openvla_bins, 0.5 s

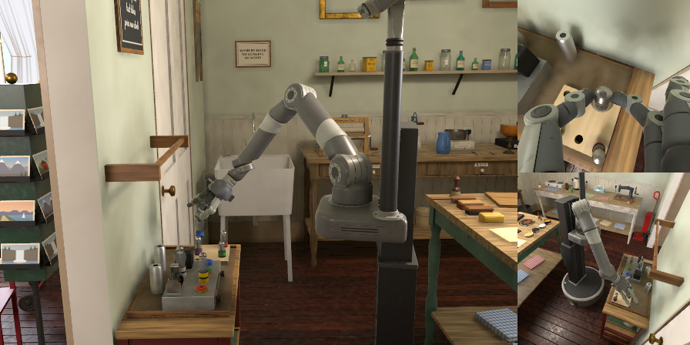R -245 178 2089, -65 76 -7, -33 -20 92, 28, tips 0 -28 176, 30 105 172, 0 23 178, -30 105 172. Base. Camera 1540, -1 -98 -20

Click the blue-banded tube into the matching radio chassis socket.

144 104 52 128 151 134 22 128 128 128 128 127 129 128 128 128 128 127 129 128 128 128
